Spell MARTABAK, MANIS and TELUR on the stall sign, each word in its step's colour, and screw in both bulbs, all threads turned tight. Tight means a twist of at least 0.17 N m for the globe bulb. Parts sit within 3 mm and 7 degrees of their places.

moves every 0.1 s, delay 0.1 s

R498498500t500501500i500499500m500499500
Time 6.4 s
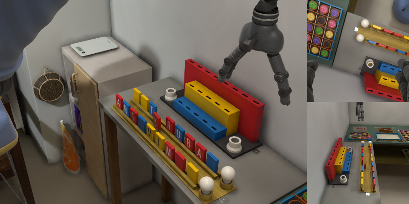C533 R568628461500600500427500568152t500408677i515590678m485590678e468526408

R495501502t500509500i500491500m500491500
R489505504t500512500i500488500m500488500
R480513507t500511499i500489499m500489499
R469522511t500508499i500490499m500490499
R463528514500494499500t500506500i500489500m500489500
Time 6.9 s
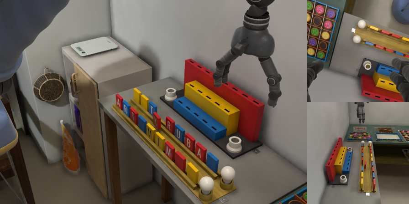C533 R562633464500600500427500568132t500421677i515576678m485576678e468527405

R461531515501485498500t500506500i500488500m500488500
R460532516502474498500t500506500i500488500m500488500
R460533515502462497500t500507500i500488500m500488500
R462534515501455495500t500508500i500488500m500488500
R462534514501454494500t500509500i500488500m500488500
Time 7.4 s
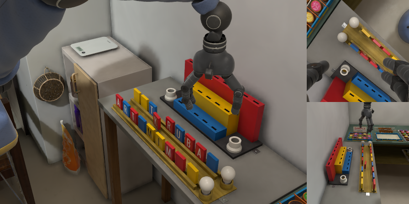C533 R541652472505600502404504526104t500432677i515558678m485558678e465534392

R463535513500455494500t500509500i500488500m500488500e497510486
R464537513499455494500t500509500i500488500m500488500
R466538513499464495500t500510500i500488500m500488500
R469540512500479497500t500510500i500488500m500488500
R474539510500491499500t500511500i500488500m500488500
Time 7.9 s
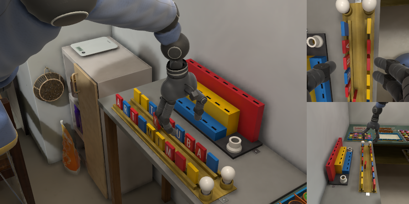C533 R522673480512599507414514451071t500446677i515540678m485540678e465539386

R480536508t500512500i500488500m500488500
R487528505t500512500i500488500m500488500
R492518502501500500500t500512500i500495500m500495500
R496508501t500512500i500495500m500495500
Rt500512500i500497500m500497500
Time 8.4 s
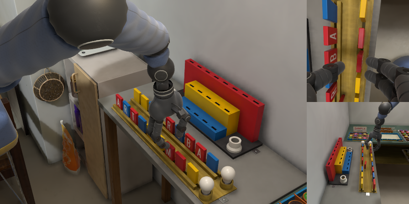C533 R514690483512599508416515447038t500464677i515525678m485525678e474549386

Rt500501500i500498500m500498500
Rt500508497i500491498m500491498
Rt500505500i500499500m500499500
Rt500504500
Rt500499501i500502501m500502501
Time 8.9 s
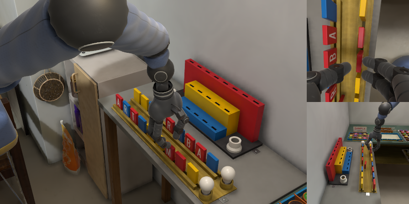C533 R514690483512599508416515447021t500476676i515519678m485519678e474549386

R498497500t500501500i500502500m500502500
Ri500501500m500501500
hold
hold
R500509500499500500500e508506504
R501519501t500503500i500496500m500496500e515512507
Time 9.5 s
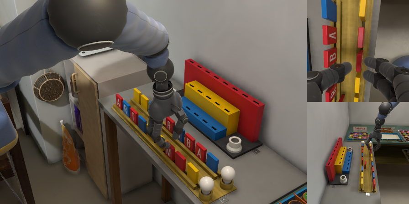C533 R514690483512599508416515447022t500477676i515521678m485521678e474549386

R501521501t500504500i500495500m500495500
R499516500500500500500i500495500m500495500
R497509500t500504500i500495500m500495500
Rt500504500i500495500m500495500
Rt500504500i500495500m500495500
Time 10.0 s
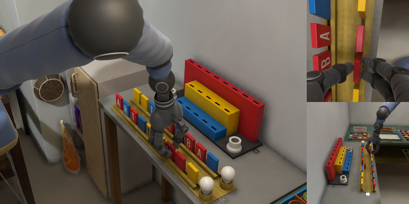C533 R514700483512599507416514447012t500481676i515516678m485516678e480555389

R499496500t500499500i500499500m500499500
R500490500t500503498i500497498m500497498
R499481500t500507497i500495497m500495497
R498467502t500509497i500494498m500494498
R499454505i500495498m500495498
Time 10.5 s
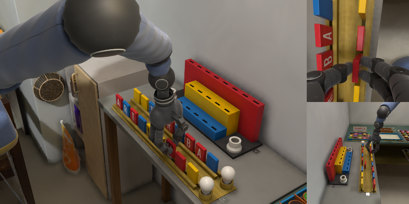C533 R514696483512599507416514447009t500482676i515514678m485514678e478552388

R500449511i500494498m500494498e480472505
R501449518
R502453525500500499500
R503457531501500498500
R503462538502500498500
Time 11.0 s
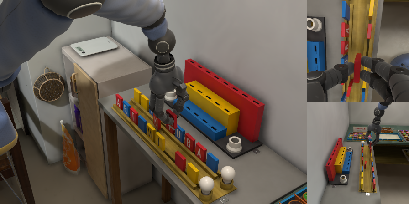C533 R515669491513599507416515447007t500484676i515514678m485514678e468537392

R504467542502500497500
R504473546502500497500
R505477548503500497500e507484534
R505481550503500497500e515496531
R506485551503500497500e523506528
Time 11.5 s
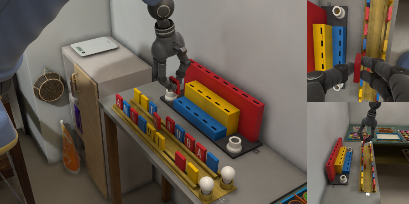C533 R518653515518598510417520448007t500484676i515514678m485514678e469524411

R507490551503500497500e527511529
R508492551503500496500e526510532
R507495552503500496500e519504538
R507497552503500497500e519506539
R508500550503500497500e522512537
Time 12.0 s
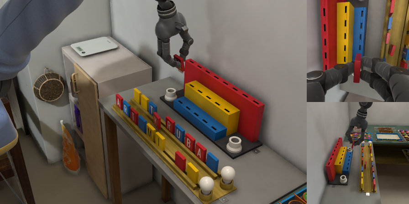C533 R523648544523596514418527449007t500484676i515514678m485514678e480526432

R509503547503500497500e518510538
R511506547e512505544
R512508548e511505548
R513510545e518517540
R514513537e526530529
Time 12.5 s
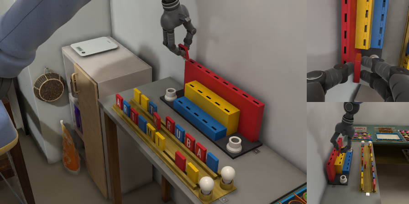C533 R529651572526595516419531450007t500484676i515514678m485514678e488528458

R513512523501500499500e523529517
R509508511e516521507
R503503504e510513502
hold
hold
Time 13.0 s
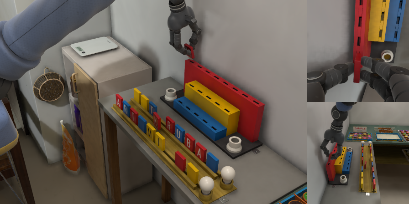C533 R535657584527595516419531450007t500484676i515514678m485514678e497539467

hold
R501504502501499498500e509514498
R502510504502499497500e516523497
R502511503e513519500
R501507501
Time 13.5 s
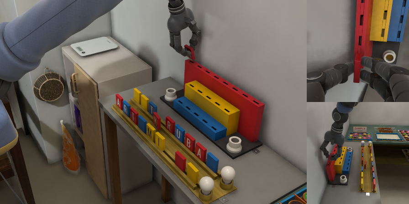C533 R536660586529594518421534449007t500484676i515514678m485514678e500543467

R499503501502500497500
R500501502503500494500
R502501502505500492500
R502502502506500491500
R502503502505500492500
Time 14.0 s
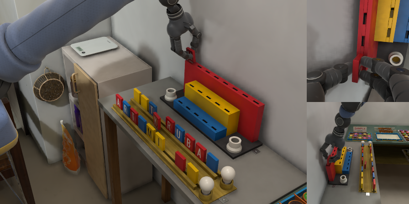C533 R537663587536591522424542451008t500483676i515514678m485514678e501545465

R502503502504500494500
R501502502
hold
hold
Rt500508497i500496499m500496499
R501498501t500503499i500499500m500499500
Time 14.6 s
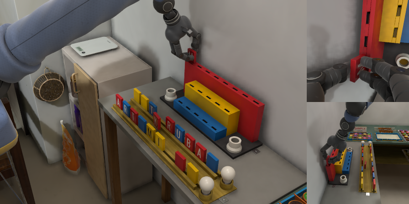C533 R538664587543586527427550454010t500481677i515513677m485513677e502546464

R501497501t500499500i500501500m500501500
R500497501t500498500i500502500m500502500
R499496501t500497499i500503500m500503500
R498495500t500497499i500504500m500504500
R498489500t500497499
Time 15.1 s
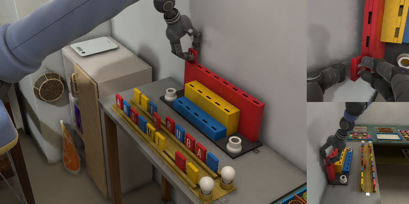C533 R539663587543586527427551454017t500477677i515517677m485517677e502546464

R496483499t500499500i500503500m500503500
R484479494e496495490
R470479488t500501500e494493487
R459489483i500501501m500501501e494492488
R453500482499500501500t500501500e496494493
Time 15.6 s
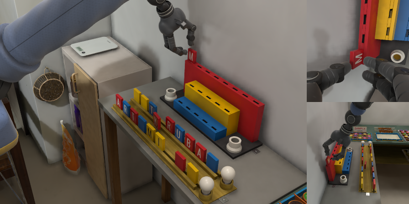C533 R530655584544586528428552454022t500476677i515520677m485520677e499542459

R452509482496500505500e498497498
R453514482494500509500t500501500i500501500m500501500e499499501
R454517482493501511500e500500503
R454518482493501511500e502502505
R455519483493500511500e504505506
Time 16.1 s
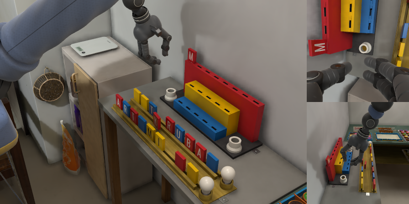C533 R504662573533592520422539451022t500477677i515521678m485521678e497539458

R456521483492500512500e505507507
R457524483492500512500
R457526484493500511500
R458529485496500508500
R461531485498500504500e510514513
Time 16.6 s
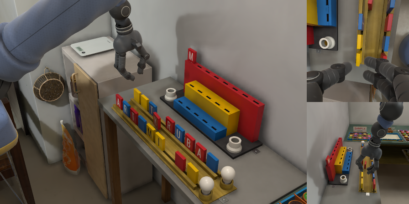C533 R480675564514599509416517448022t500477677i515522678m485522678e498541463

R468530487e510515515
R476528491e510515515
R485522495
R493514498
R497506499
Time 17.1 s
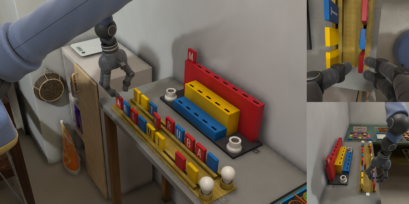C533 R467691558512599507416514448022t500477677i515522678m485522678e502546473

hold
hold
R498507501500500501500
R497516502t500505500i500496500m500496500
R498517501500499501500t500506500i500495500m500495500
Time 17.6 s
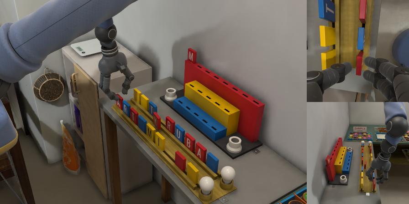C533 R467694559511599508416514448022t500477677i515522678m485522678e503548474

R498513500t500506500i500495500m500495500
R498507499500500500500t500506500i500495500m500495500
Rt500506500i500495500m500495500
Rt500502500i500499500m500499500
R499497500t500504498i500497499m500497499
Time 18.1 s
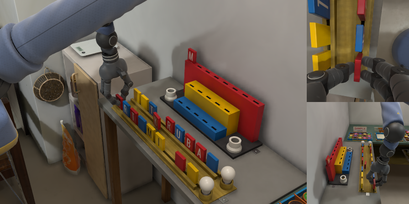C533 R466699559511599507416513447009t500485678i515516679m485516679e505552477

R499491500t500507496i500495497m500495497
R500482500t500509496i500493497m500493497e498496488
R506470501t500509496m500493497e496491478
R516462502i500493497e493487471
R526460504m500492497e493488469
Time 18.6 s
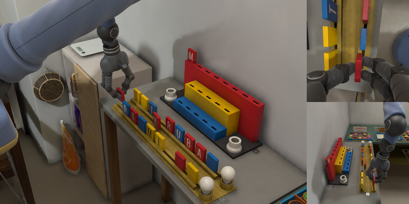C533 R469690559511599508416513447007t500486676i515516678m485516678e503548472

R534462506500500499500e494492472
R539466507501500497500e495495475
R541469507502500495500e496496478
R542472507503500494500
R543474508503500494500
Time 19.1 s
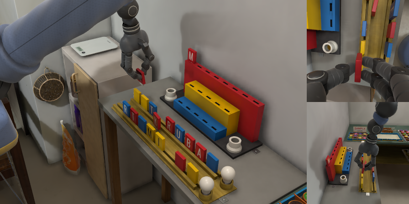C533 R490671562515598510417518447007t500486676i515516678m485516678e499543457

R544476508503501494500
R545478508503501494500
R546480509503500494500e503505491
R547482510503500494500e504507494
R548486511502500495500e504506500
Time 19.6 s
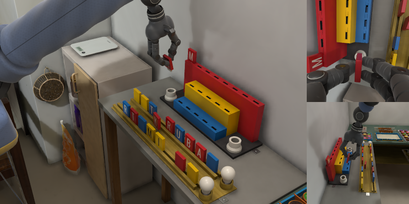C533 R517659567524596516419528449007t500486676i515516678m485516678e498542450

R548489512
R543495512501500498500
R535501512
R522505509
R511505506
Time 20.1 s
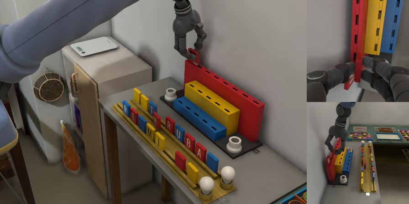C533 R541657573526595517420531449007t500486676i515516678m485516678e500544454

R503503503
hold
hold
hold
hold
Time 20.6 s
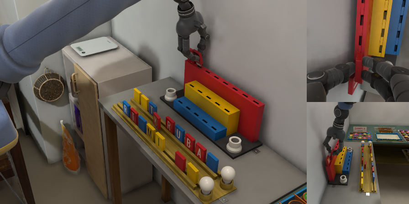C533 R543658575527595517420532449007t500486676i515516678m485516678e501545456

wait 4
R499504502
R501510503501501500500
R502508502502501497500
R501503501504500494500e506510492
R501500502506500492500
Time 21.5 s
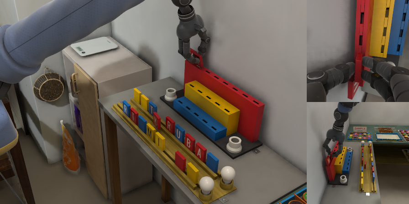C533 R544662575529594518420534450007t500486676i515516678m485516678e502547457

R502501502506500490500
R502504502505500491500
R501504503504500493500
R501502502503500496500i500495499m500494498
hold
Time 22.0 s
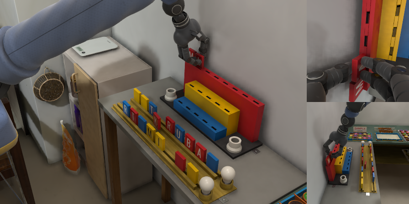C533 R545664576542587527426550454009t500483678i515514676m485514677e503549452

hold
hold
R501499502t500506498i500498500m500497500
R501498502t500501500i500499500m500499500
R500497501t500499500i500501500m500501500
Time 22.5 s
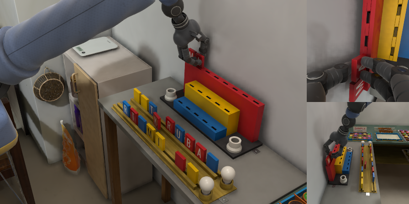C533 R545664576542586527427550454010t500482678i515515676m485515677e503550452

Rt500498499i500503500m500503500
R499497500t500497499i500504500m500504500
R499495500t500495499i500506501m500506501
R498489500t500496499i500506501m500506501
R497483498501501500500t500499499i500503501m500503501
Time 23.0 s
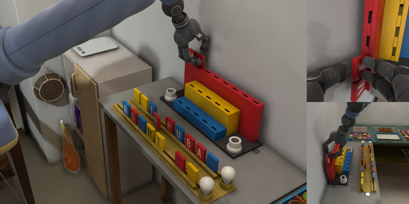C533 R546663577543586528427551455019t500477678i515519677m485519677e503549451

R492478488503507503500i500500501m500500501
R486479476506515507500
R483488470510527512500t500501500e500509471
R482499468513537516500e505518474
R484507470513542518500e509525476
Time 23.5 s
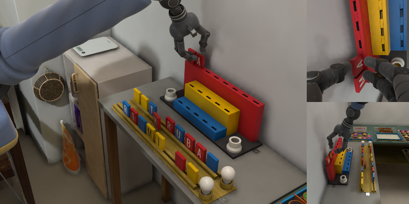C533 R541654568540588527414546479022t500476677i515521678m485521678e501549441

R484510471513543518500e508525478
R484512471512544517500e505520480
R484512471511544516500e504518482
R484512473510544515500e504518483
R485514473509545515500e503517484
